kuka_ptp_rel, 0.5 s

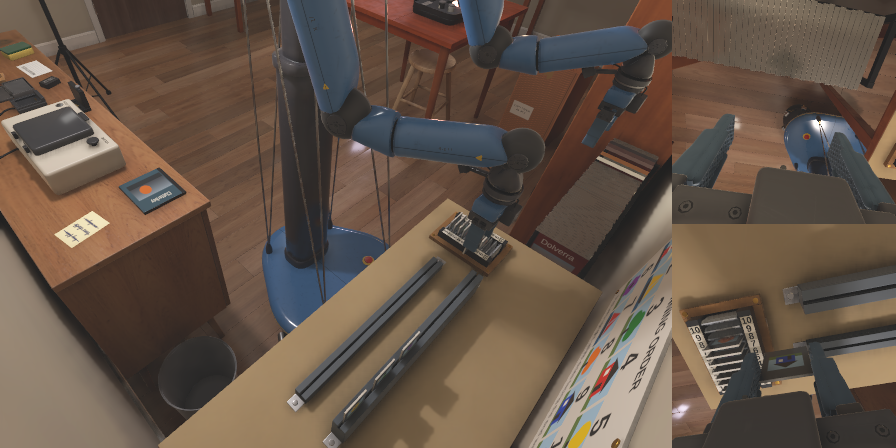R joints -20 11 90 0 -101 20, 480 -70 119, 0 0 -100, 0 -100 0, 49. L joints 19 21 91 0 -112 -19, 528 366 205, 0 0 -100, 0 -100 0, 94. Torso joints 803. Base. Camera 626 -699 739, -44 52 -73, 72 69 5

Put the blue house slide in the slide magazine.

R: PTP_REL {A1 -7.90, A2 7.62, A3 -13.33, A4 0.01, A5 5.78, A6 7.88}
R: GRIP(45.5)
L: PTP_REL {A1 -0.09, A2 -0.06, A3 0.17, A4 -0.04, A5 -0.08, A6 0.07}
